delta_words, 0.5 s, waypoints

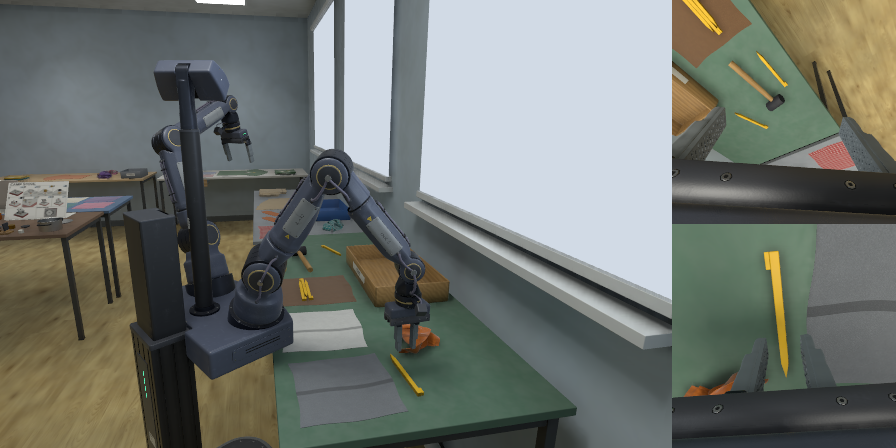R 186 586 978, 0 100 0, -96 0 -28, 31. L -397 158 1703, 14 96 24, -87 0 49, 110. Base. Camera 688, 0 25 97, 100 0 0

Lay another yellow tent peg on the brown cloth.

R right 4 down 84 away 9 ccw 1 close 3 L right 0 B500500500
